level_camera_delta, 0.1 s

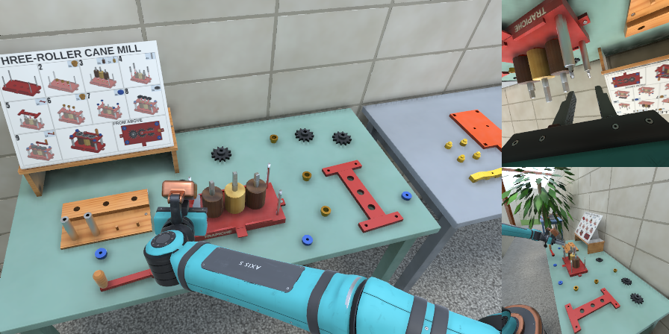R -131 704 562, 0 37 93, -100 0 0, 36. Camera 869, 3 72 69, 100 -4 0

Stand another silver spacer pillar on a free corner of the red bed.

R450481501473500500499
